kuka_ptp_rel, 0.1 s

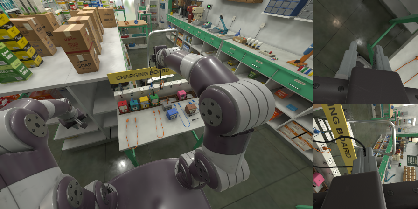R joints -1 -9 20 92 -3 9 -87, 577 -181 520, 93 1 -38, 38 1 93, 2. L joints 15 0 36 93 -11 34 27, 460 322 233, 26 18 -95, 56 -83 -1, 31. Torso joints 701. Base. Camera 17 -22 775, 64 -19 -74, -29 -96 0

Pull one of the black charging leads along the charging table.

R: PTP_REL {A1 -0.01, A2 0.01, A3 0.00, A4 -0.01, A5 -0.07, A6 0.01, A7 0.07}
R: GRIP(0.0)
